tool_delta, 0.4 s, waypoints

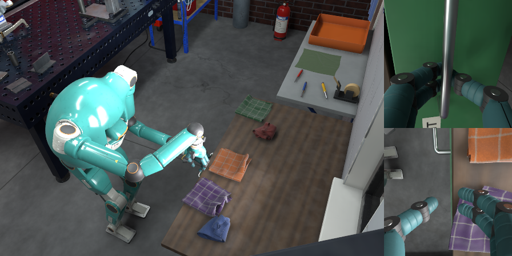R -28 1222 990, 1 100 0, 91 -1 -42, 26, tips 0 -22 146, 12 21 147, -12 21 147. L 35 1402 1162, 88 19 -44, -18 98 8, 0, tips 0 4 142, 12 -2 144, -12 -2 143. Base. Camera 2078, -3 70 71, 100 4 0

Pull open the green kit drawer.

R500500500500501499499t500501500i500500500m500499500 L500500488501500500500t500485491i500512494m500511494 B500500500
